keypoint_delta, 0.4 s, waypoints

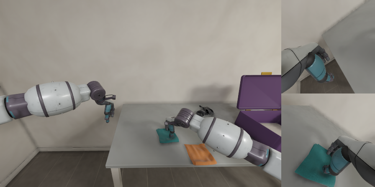R 213 570 571, -1 100 1, -5 -1 100, 49, tips 22 25 153, 29 94 155, 6 95 155. L -221 449 589, 0 99 -17, -3 -17 -99, 56, tips 21 -20 153, 30 -96 154, 6 -97 154. Base. Head 0 24. Camera 1392, 0 41 91, 100 0 0

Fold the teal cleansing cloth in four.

R500503476500498491500501500t501496500i501500499m500501501 L501500501t500500500i500500500m500500500 B500500500
